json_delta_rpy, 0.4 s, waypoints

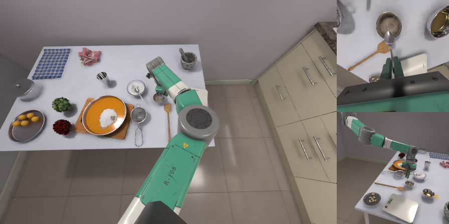R 535 263 143, 9 -17 -98, 94 35 3, 8. Camera 245 33 768, 29 22 -93, 60 -80 0

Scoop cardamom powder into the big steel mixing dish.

{"arm": {"position": {"x": 1.3, "y": 0.0, "z": -2.8}, "rotation": {"roll": 0.0, "pitch": -0.2, "yaw": 0.1}, "grip": 0.05}}
